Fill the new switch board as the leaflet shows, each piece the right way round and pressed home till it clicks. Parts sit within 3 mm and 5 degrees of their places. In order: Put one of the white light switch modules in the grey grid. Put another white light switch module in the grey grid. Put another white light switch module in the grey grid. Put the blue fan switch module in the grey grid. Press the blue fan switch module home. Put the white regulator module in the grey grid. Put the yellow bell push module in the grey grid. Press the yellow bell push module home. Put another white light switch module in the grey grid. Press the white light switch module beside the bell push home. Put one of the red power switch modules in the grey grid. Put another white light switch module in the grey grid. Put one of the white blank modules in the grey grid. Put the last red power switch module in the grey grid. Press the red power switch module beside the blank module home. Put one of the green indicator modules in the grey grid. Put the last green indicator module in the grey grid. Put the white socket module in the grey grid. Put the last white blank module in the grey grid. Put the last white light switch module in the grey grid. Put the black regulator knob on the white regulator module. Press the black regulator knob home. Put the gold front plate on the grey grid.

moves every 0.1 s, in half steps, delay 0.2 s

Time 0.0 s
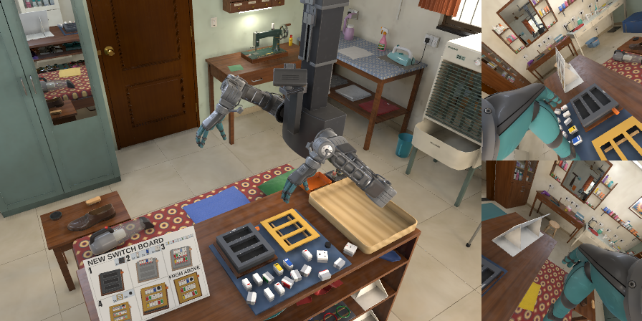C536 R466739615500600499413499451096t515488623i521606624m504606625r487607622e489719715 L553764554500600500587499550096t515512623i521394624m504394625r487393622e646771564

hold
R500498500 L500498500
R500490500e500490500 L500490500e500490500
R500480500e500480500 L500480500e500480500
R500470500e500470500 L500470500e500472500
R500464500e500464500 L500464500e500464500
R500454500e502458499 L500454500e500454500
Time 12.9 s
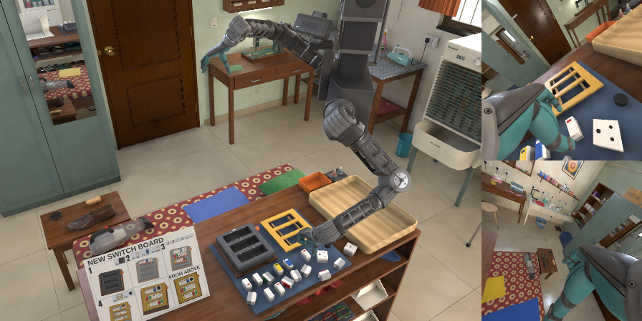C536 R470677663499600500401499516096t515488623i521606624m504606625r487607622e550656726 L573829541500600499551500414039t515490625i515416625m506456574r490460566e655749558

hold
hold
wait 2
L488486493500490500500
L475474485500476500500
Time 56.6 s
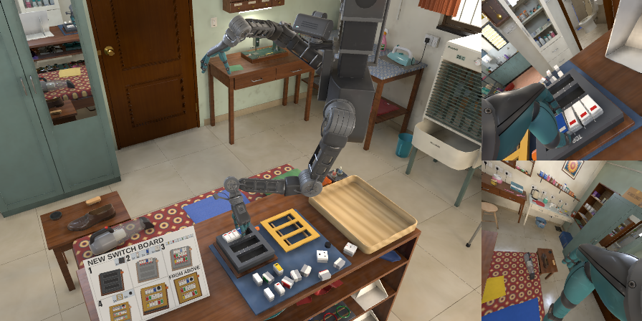C536 R470676663499600500401499516096t515488623i521606624m504606625r487607622e550656726 L497828564498600499452500587026t511482624i514426625m507455563r490457556e576779591

L484486532t503508500i501491500m500502507r500501505
L478496543t503504500i501496500m500501507r500501505
L483504535t502500500m500500506r500501505
L491510518t501499500r500501504
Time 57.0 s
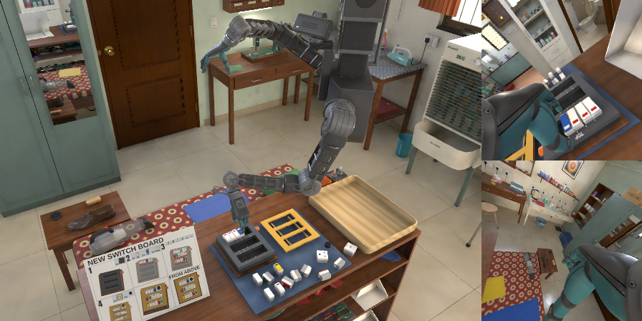C536 R470676663499600500401499516096t515488623i521606624m504606625r487607622e550656726 L495823567498600499452500587040t513491624i515416625m507457568r490458560e574779593

L501514506r500501503e500502491
L504514505m500500501r500501502e503502483
L505518502502502499500e504502485
L505524502e503502488
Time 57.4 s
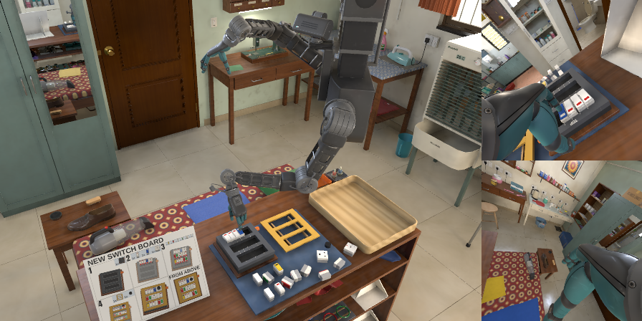C536 R470676663499600500401499516096t515488623i521606624m504606625r487607622e550656726 L493825573498600499452500587039t515491624i515416625m507457573r490459565e572778594

hold
L508520503
L504504500504500500500
L501490497i501501501
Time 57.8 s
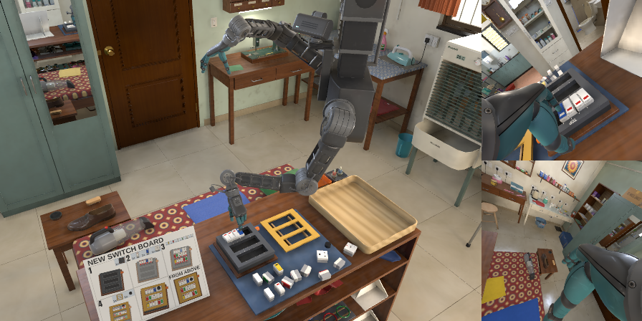C536 R470676663499600500401499516096t515488623i521606624m504606625r487607622e550656727 L493825572499600498452501588039t515491624i514416625m507457574r490460566e572778592

L498488496504500503500
hold
hold
hold
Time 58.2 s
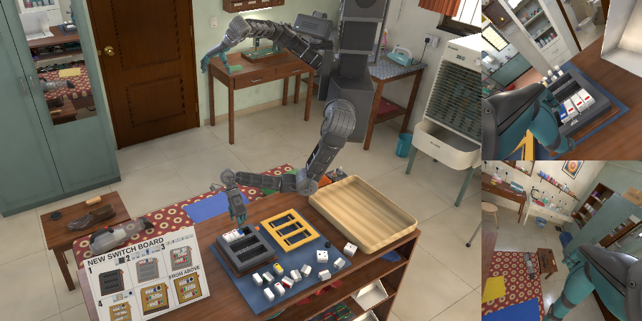C536 R470676663499600500401499516096t515488623i521606624m504606625r487607622e550656726 L493824572498600499452500588039t515491624i515417626m507457574r490460566e572778591

L500478500i500499500e497498508
L500458500e498498528
L498452501e495496545
L499460503e495494545
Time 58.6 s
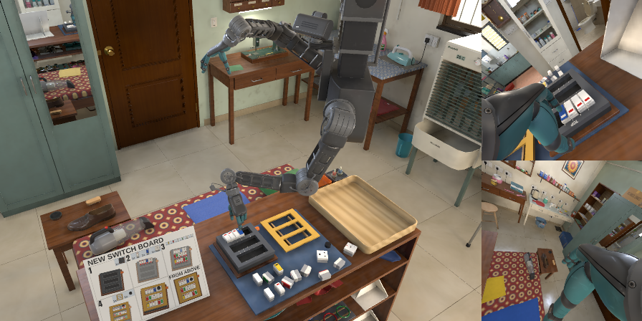C536 R470676663499600500401499516096t515488623i521606624m504606625r487607622e550656726 L493821572498600499452500588039t515491624i515416626m507457574r490460566e572778594

L500476500e496494529
hold
L500500500
L500500500
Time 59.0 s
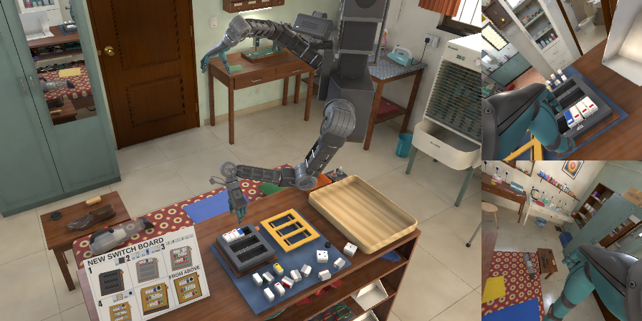C536 R470676663499600500401499516096t515488623i521606624m504606625r487607622e550656726 L493814572498600499452499588039t515491624i515416626m507457574r490460566e572777600

B500499501
B502498510
B505495527
B507491545
